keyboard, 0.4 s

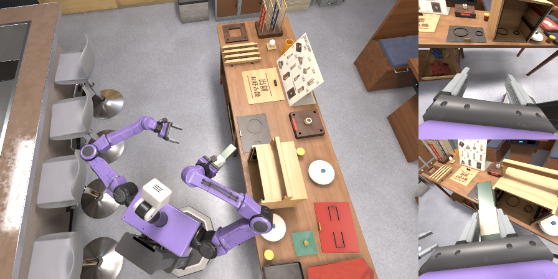R 1 1154 402, 54 64 54, 71 0 -70, 39. L -235 1388 648, 83 54 -13, -16 0 -99, 80. Base. Camera 1602, -4 91 41, 100 4 0

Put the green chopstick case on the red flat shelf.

R> d1 x11 L> w1 B 122 -14 -13.8
